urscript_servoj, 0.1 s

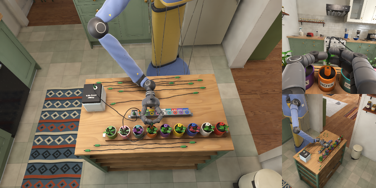R joints 59 60 -114 90 68 -44 158, 872 -605 1035, 94 -35 0, -35 -94 1, 3, tips 0 -15 159, 15 8 161, -15 12 160. Torso joints 920. Base. Camera 1235 -769 2071, -48 15 -87, 37 93 -4
servoj([1.0221, 1.0472, -1.9977, 1.5694, 1.1886, -0.7718, 2.7518])
rq_move(250)
set_thumb([0.000, -0.015, 0.159])
set_index([0.015, 0.008, 0.161])
set_middle([-0.015, 0.012, 0.160])
set_torso([0.920])
set_base([0.000, 0.000, 0.0000])

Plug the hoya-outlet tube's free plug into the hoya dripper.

servoj([1.0082, 1.0332, -1.9985, 1.5453, 1.2172, -0.7620, 2.7373])
rq_move(255)
set_thumb([0.000, 0.007, 0.144])
set_index([0.015, -0.012, 0.148])
set_middle([-0.015, -0.007, 0.149])
set_base([0.000, 0.000, -0.0001])
